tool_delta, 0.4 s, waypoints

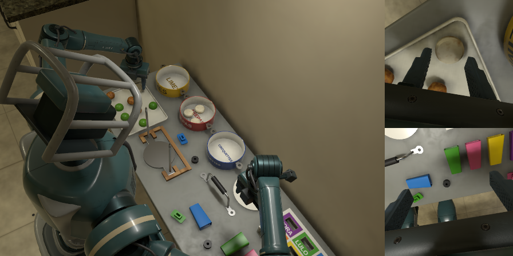R 206 968 461, 1 100 0, 50 0 -87, 110. L -186 1177 1107, 1 100 0, 98 -1 -18, 49. Base. Camera 1214, 3 80 60, 100 -4 0

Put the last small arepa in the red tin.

R500500500 L500500518500500495500
